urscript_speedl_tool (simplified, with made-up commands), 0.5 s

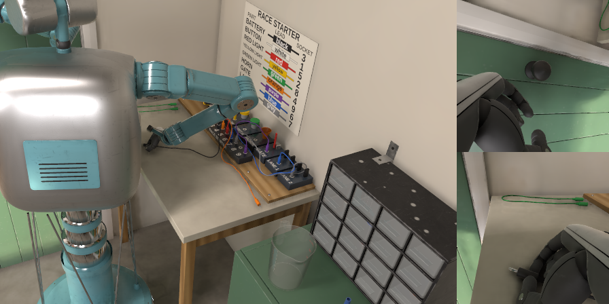R -225 997 1408, -60 80 3, 4 0 100, 0, tips 18 35 106, 19 56 107, 7 44 66. L -547 699 1415, -50 87 -4, 6 -1 -100, 12, tips 18 -28 107, 17 -66 108, 7 -44 74. Base. Camera 994, 5 58 82, 100 -9 0

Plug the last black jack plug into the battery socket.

right: speedl(in_tool([0.046, 0.032, -0.076, 0.01, -0.09, -0.03]), a=5)
right: rq_move(254)
right: set_thumb([-0.001, -0.008, 0.006])
right: set_index([0.000, 0.006, 0.004])
right: set_middle([0.000, 0.002, -0.005])
left: speedl(in_tool([0.000, 0.000, 0.000, 0.00, 0.00, 0.00]), a=5)
left: rq_move(222)
left: set_thumb([0.000, 0.000, 0.000])
left: set_index([0.000, 0.000, 0.000])
left: set_middle([0.000, 0.000, 0.000])
set_base([0.000, 0.000, 0.000])
